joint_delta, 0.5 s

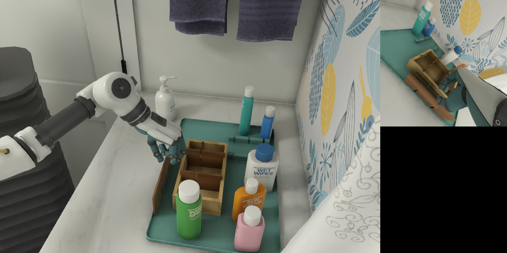R joints -11 53 122 20 -79 50, 393 -442 110, -4 -10 -99, 90 -43 1, 15, tips 15 32 124, 23 62 125, 6 62 126, -10 40 66, -22 39 59. Torso joints 455. Base. Camera 188 -989 674, 35 70 -62, 90 -44 1

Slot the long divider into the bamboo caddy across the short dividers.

R525414496410405525500t500500500i500500500m500500500r500500499l500500500 B500500500
